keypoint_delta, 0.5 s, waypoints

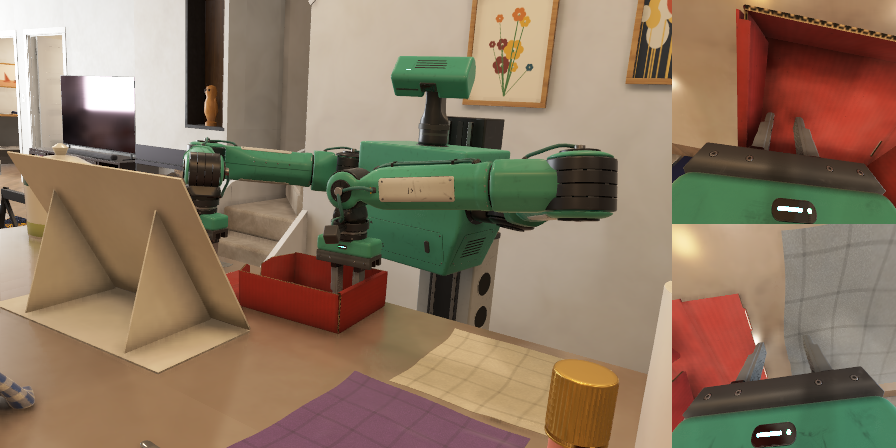R -275 343 1153, -5 100 3, -86 -6 51, 55. L 39 343 983, 2 100 0, -85 1 52, 30. Base. Camera 1286, 1 20 98, 100 -6 0

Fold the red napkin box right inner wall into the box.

R500500500 L502509500495499498495500498 B500500500
